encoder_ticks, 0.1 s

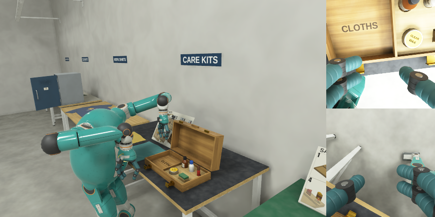R joints 80 98 -60 120 -73 91 42, 353 -359 203, 0 0 -100, -100 -1 0, 39, tips 0 -29 145, 12 28 147, -12 28 147. L joints 103 53 -67 108 -73 94 31, 397 81 244, 2 -5 -100, 67 -74 5, 46, tips 0 32 145, 12 -31 147, -12 -31 147. Torso joints 484. Base. Camera 833 -1225 775, -31 92 -24, 95 31 -4
2953,3166,1363,3412,1215,3080,2520,39,0,-29,145,12,28,147,-12,28,147,3219,2656,1287,3277,1212,3116,2399,46,0,32,145,12,-31,147,-12,-31,147,484,0,0,2048

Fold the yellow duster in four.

2954,3166,1364,3415,1215,3081,2523,40,0,-29,145,12,28,147,-12,28,147,3218,2658,1288,3279,1213,3116,2397,46,0,32,145,12,-31,147,-12,-31,147,484,-1,1,2051
